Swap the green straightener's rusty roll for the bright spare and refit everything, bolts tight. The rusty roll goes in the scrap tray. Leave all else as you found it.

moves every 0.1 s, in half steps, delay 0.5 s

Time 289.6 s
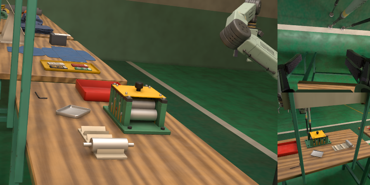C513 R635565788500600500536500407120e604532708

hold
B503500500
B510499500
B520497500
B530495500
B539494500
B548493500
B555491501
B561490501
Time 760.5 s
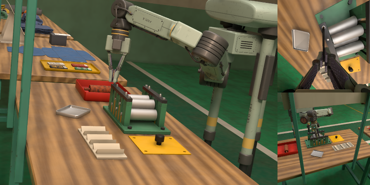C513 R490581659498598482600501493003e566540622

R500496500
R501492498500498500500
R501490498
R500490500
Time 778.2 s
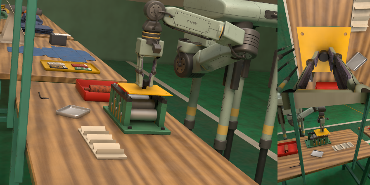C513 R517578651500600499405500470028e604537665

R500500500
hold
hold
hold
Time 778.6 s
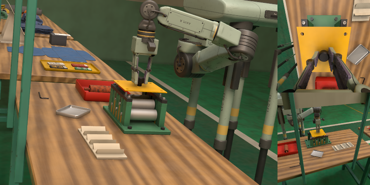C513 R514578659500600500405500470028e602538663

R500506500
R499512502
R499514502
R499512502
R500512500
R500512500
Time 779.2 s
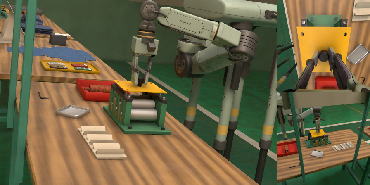C513 R514579659500600500405500470028e602538663

R500508500
hold
hold
R500502500500500500523
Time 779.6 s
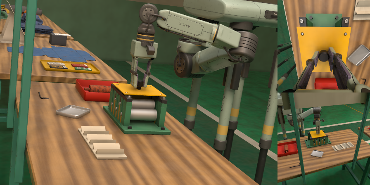C513 R514582659500600500405500470028e603539663

hold
hold
hold
hold
hold
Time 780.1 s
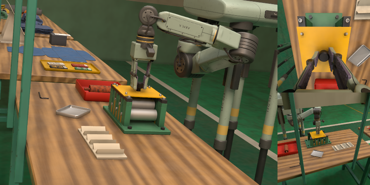C513 R514583659500600500405500470028e603540663

hold
hold
hold
hold
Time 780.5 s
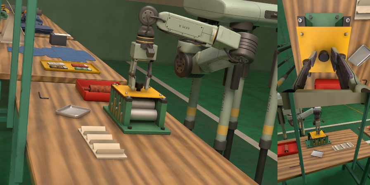C513 R514583659500600500405500470051e603540663

R500478500
R502454501
R503440507
R510438515e497486505
R523442535e509492508
R537450555e524492514
R544460563e527498514
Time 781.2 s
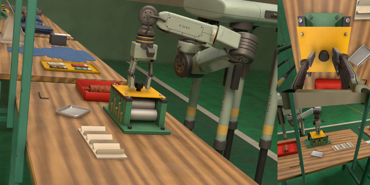C513 R514580659500600500405500470052e602538663

R544468563e529500515
R535478551
R525484536
R512492519
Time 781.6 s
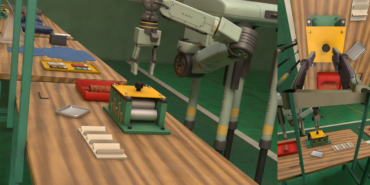C513 R518568664500600500405500470052e604535666

hold
hold
hold
R502500501
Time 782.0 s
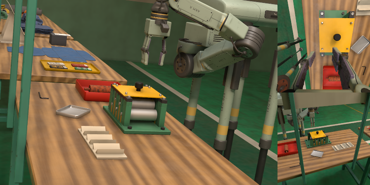C513 R526561676500600499405499470052e610534669

hold
hold
hold
hold
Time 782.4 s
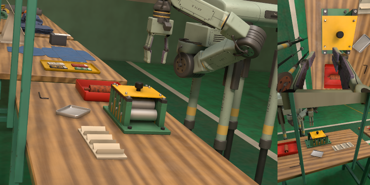C513 R527561677500600500405500470052e610534669

hold
hold
hold
hold
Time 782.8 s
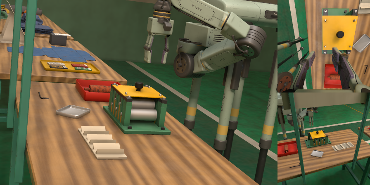C513 R527561677500600500405500470052e610534669

hold
hold
hold
hold
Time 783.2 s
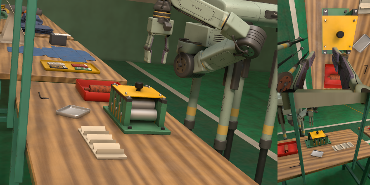C513 R527561677500600500405500470052e610534669

hold
hold
hold
hold
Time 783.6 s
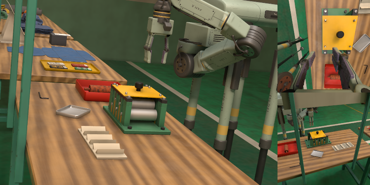C513 R527561677500600500405500470052e610534669

done
